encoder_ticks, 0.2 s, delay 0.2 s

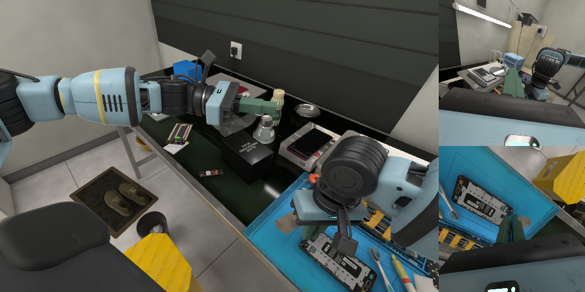R joints 114 14 -89 94 84 -89 -133, 482 0 77, 0 1 -100, -55 83 1, 7. L joints 122 64 -99 106 13 29 74, 564 161 288, 34 -94 0, -94 -34 1, 0. Torso joints 357. Base. Camera 201 46 506, 63 41 -66, 55 -84 0
3342,2203,1034,3114,3001,1036,531,7,3437,2773,921,3249,2195,2379,2891,0,357,0,0,2048

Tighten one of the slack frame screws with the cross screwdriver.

3341,2204,1032,3115,2997,1038,266,5,3437,2773,921,3249,2195,2379,2891,0,358,0,0,2048
